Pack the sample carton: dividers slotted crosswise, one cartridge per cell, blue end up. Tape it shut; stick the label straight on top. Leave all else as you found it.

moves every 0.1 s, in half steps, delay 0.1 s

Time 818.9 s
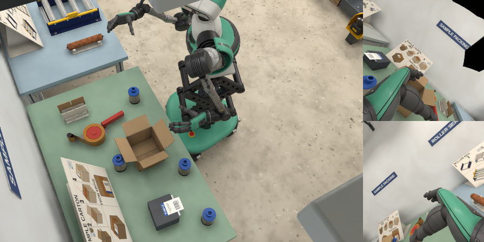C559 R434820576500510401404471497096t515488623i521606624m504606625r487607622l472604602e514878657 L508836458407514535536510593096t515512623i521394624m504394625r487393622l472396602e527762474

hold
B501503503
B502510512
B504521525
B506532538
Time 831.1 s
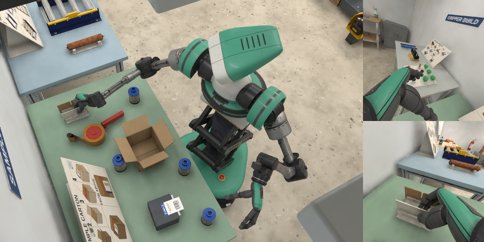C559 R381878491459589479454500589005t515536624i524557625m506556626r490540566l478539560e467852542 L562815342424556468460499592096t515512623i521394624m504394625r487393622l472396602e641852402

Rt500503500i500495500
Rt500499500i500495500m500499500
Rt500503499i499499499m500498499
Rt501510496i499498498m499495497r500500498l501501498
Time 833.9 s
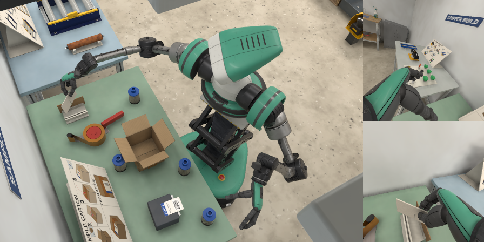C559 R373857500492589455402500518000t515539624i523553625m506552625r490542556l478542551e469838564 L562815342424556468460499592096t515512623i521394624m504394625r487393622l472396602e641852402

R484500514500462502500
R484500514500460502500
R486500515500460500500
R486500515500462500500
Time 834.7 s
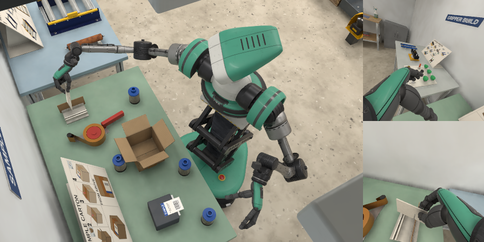C559 R367858506516589457406500465000t515539624i523553625m506552625r490542556l478542551e462833554 L562815342424556468460499592096t515512623i521394624m504394625r487393622l472396602e641852402

hold
R500500502t500514495i499494498m499492495r500501500
hold
R500498502500500500500
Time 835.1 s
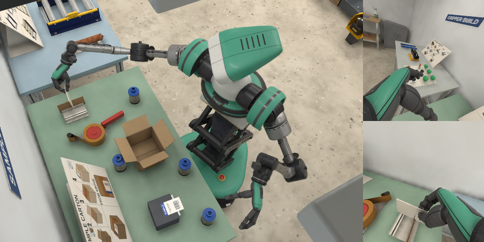C559 R367858506520589459411499455000t515539624i524553625m505552625r490543556l478542551e459831549 L562815342424556468460499592096t515512623i521394624m504394625r487393622l472396602e641852402

hold
hold
R500504498495496506500
R502510498491492511500
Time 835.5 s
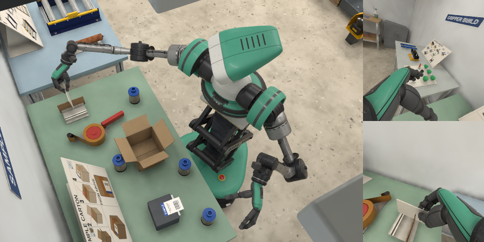C559 R367858506520589459411499455000t515539624i524553625m505552625r490543556l478542551e460831549 L562815342424556468460499592096t515512623i521394624m504394625r487393622l472396602e641852402

R502516498489492513500
R502518500491494509500
R502522498493496505500
R500526498498498502500
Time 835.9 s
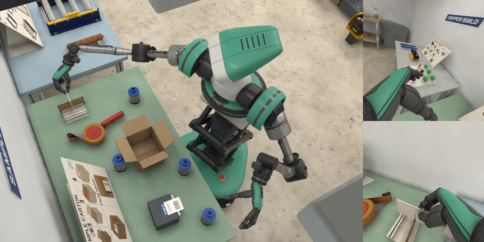C559 R367860506516588454413490451000t515539624i524553625m505552625r490543556l478542551e461834551 L562815342424556468460499592096t515512623i521394624m504394625r487393622l472396602e641852402

R500530500
R500530500
R500530500
R500530500
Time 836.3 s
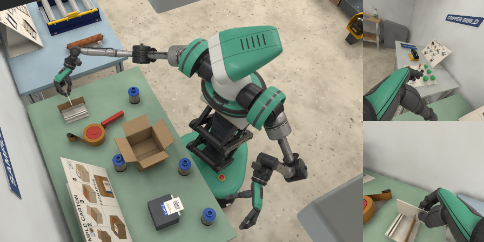C559 R367867506516587454414489450000t515539624i524553625m505552625r490543556l478542551e462837550 L562815342424556468460499592096t515512623i521394624m504394625r487393622l472396602e641852402

R500532500
R502530500
R500518500
R500506502t499514494
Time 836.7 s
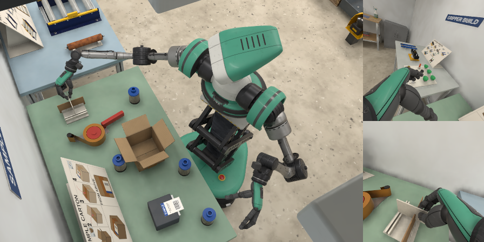C559 R367872506516587454414489450000t515539624i524553625m505552625r490543556l478542551e462838549 L562815342424556468460499592096t515512623i521394624m504394625r487393622l472396602e641852402

hold
hold
hold
Rt500511496i499495498m501494497
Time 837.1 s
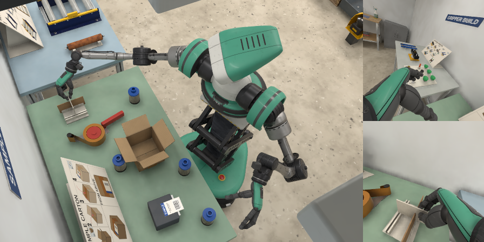C559 R367873506516587454414489450000t514539623i524553625m505552625r490543556l478542551e462839549 L562815342424556468460499592096t515512623i521394624m504394625r487393622l472396602e641852402

Rt500504499i500498499m500498499
Rt500499500i500501500m499500500
Rt500499500i500502500m499501500
Rt500499500i500502500m500502500
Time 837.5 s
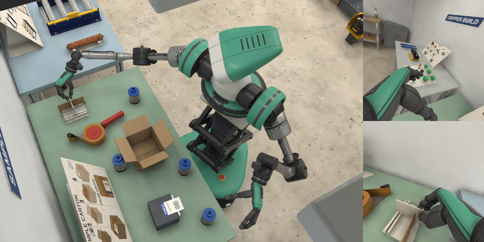C559 R367873506516587454414489450001t515537624i524554625m505553625r490543556l478542551e462839549 L562815342424556468460499592096t515512623i521394624m504394625r487393622l472396602e641852402

Rt500498500i500503500m500503500
Rt500494500i500507500m500507500r500499501l500499501
Rt500492500i500508500m500510500r500500503
Rt500495500i500507500m501508500r500499504l500499504
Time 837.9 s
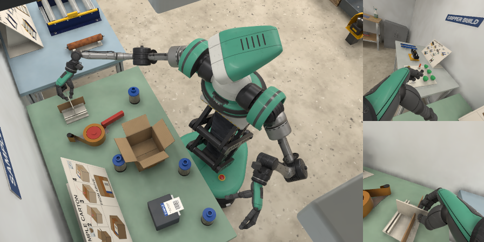C559 R367873506516587454414489450010t514533624i524559625m505558625r490542557l478541551e462839549 L562815342424556468460499592096t515512623i521394624m504394625r487393622l472396602e641852402

Rt500497500r500497504l500499503
Rr500498505l501499506
Rr500499505
Rl501499504
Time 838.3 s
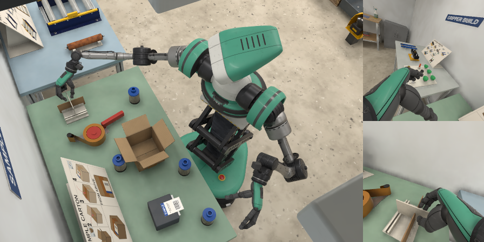C559 R367873506516587454414489450020t515529624i524564625m506564625r490540563l479540557e462839549 L562815342424556468460499592096t515512623i521394624m504394625r487393622l472396602e641852402

Rr500500502l500500502
R500494500r500500501l500500501
R500476500500502500500
R500460498500508500500
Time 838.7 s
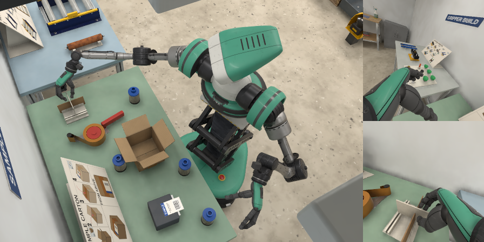C559 R367872506515587453414489451020t515529624i524565625m506564625r490540566l479539559e462838549 L562815342424556468460499592096t515512623i521394624m504394625r487393622l472396602e641852402

R500462498502518498500
R500476496504526496500
R500486496504530496500e518500538
R501492494504534496500e516496538
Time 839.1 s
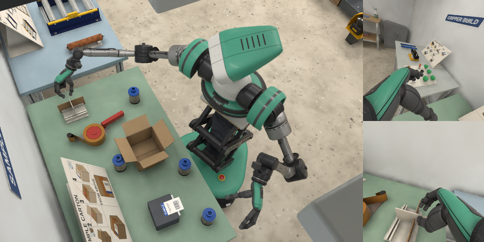C559 R366866505511588454408491462020t515529624i524565625m506564625r490540566l479539559e464839554 L562815342424556468460499592096t515512623i521394624m504394625r487393622l472396602e641852402

R501494494504536496500
R501496494505536494500
R499494494505536494500
R499498492505538494500
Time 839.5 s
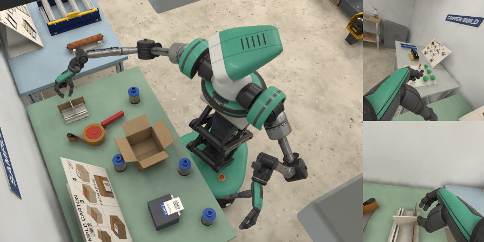C559 R366865504501589455401496489020t515529624i524565625m506564625r490540566l479539559e467837561 L562815342424556468460499592096t515512623i521394624m504394625r487393622l472396602e641852402

R501498492506538497500
R501498494506538497500
R501498494504538496500
R499498492504540496500
